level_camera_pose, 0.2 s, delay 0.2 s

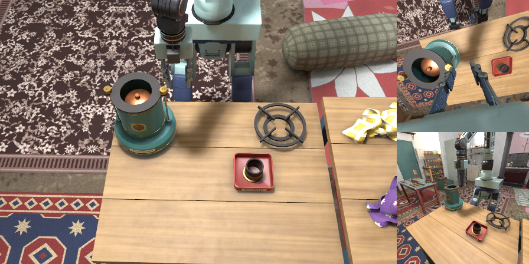R -81 835 682, -1 100 0, 100 1 0, 44. Base. Camera 1134, -2 86 52, 100 3 0
R480709421499600500600501500044 B500500500

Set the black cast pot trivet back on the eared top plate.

R503717419500600501586500551058
